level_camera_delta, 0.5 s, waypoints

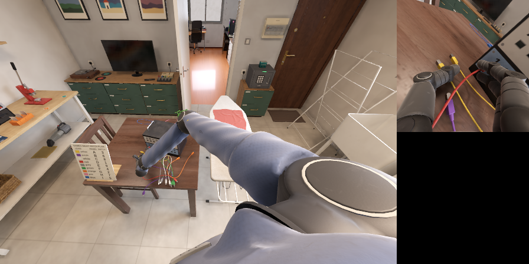R -456 935 719, -30 41 86, 75 -47 48, 38, tips 0 -18 176, 15 41 177, -15 44 176. Base. Camera 1731, 0 69 72, 100 0 0

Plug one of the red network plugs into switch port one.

R503500508499499501512t500500500i500520500m500505503 B500500500
